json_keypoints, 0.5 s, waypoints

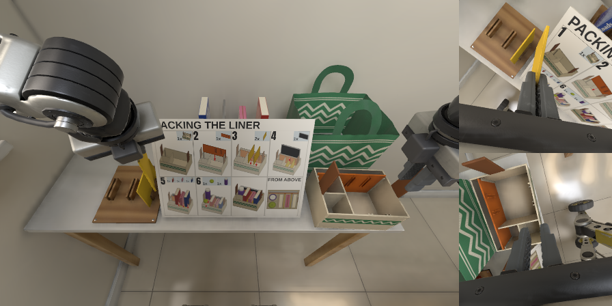R 307 -340 270, -1 -17 -98, -100 5 0, 15. L 362 179 298, 41 21 -89, 43 -90 -1, 3. Base. Head 0 50. Camera 117 0 576, 64 0 -77, 0 -100 0
{"right": {"points": [308.4, -319.3, 388.4, 324.7, -341.1, 270.3, 290.2, -339.4, 270.2]}, "left": {"points": [311.9, 154.7, 404.3, 366.6, 169.1, 297.8, 356.6, 189.9, 298.0]}, "base": [0.0, 0.0, 0.000], "head": [0.000, 0.872]}

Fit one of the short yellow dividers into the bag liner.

{"right": {"points": [308.1, -319.8, 388.1, 324.4, -341.5, 269.9, 289.9, -339.7, 269.9]}, "left": {"points": [284.9, 57.4, 457.6, 332.0, 87.3, 350.9, 318.7, 102.5, 351.2]}, "base": [0.0, 0.0, -0.001]}
